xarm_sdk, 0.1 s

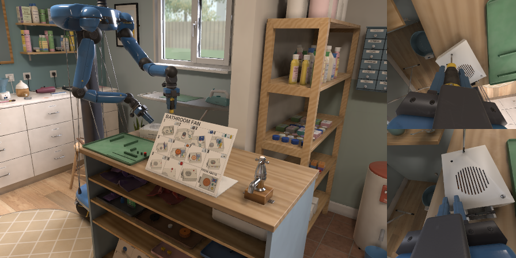R 405 -93 74, 76 -4 -65, -5 -100 0, 14. L 580 -165 203, 0 0 -100, -75 -66 0, 33. Base. Camera 1185 -1917 639, -24 92 -30, 97 26 2
right.set_servo_cartesian([404.9, -93.4, 74.3, -179.6, -49.2, -3.2])
right.set_gripper_position(130)
left.set_servo_cartesian([580.4, -165.4, 202.9, -179.9, 0.1, -48.8])
left.set_gripper_position(295)
base.move(0.0, 0.0, 0.0)

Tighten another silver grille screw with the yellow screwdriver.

right.set_servo_cartesian([404.9, -94.4, 71.0, -179.9, -48.8, -3.1])
left.set_servo_cartesian([579.6, -166.0, 203.1, -179.9, 0.1, -22.3])
left.set_gripper_position(0)
base.move(0.0, -0.2, 0.0)
